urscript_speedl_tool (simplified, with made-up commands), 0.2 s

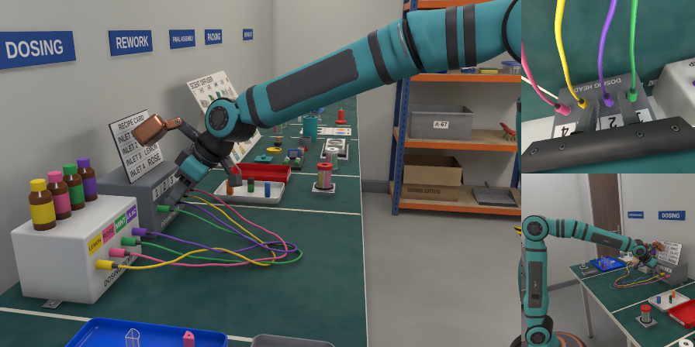R -192 354 920, -59 80 11, -19 0 -98, 34. Camera 422, 0 31 95, 100 1 0

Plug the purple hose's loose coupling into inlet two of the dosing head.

speedl(in_tool([-0.008, 0.000, -0.032, 0.00, 0.00, 0.00]), a=5)
rq_move(176)
